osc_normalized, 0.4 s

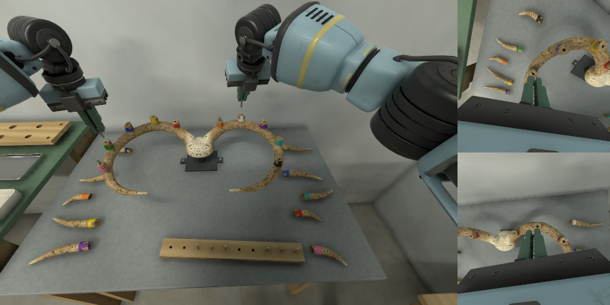R 716 -42 254, 40 8 -91, 17 -98 -1, 5. L 595 352 230, 0 0 -100, 30 -95 0, 4. Base. Head 0 46. Camera 200 0 537, 70 0 -72, 0 -100 0

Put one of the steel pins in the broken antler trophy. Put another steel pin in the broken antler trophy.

[0.094, -0.040, -0.143, -0.006, 0.012, 0.033, 0.99, 0.000, 0.001, -0.003, 0.000, 0.000, 0.000, 0.99, 0.000, 0.000, 0.000, 0.000, 0.000]
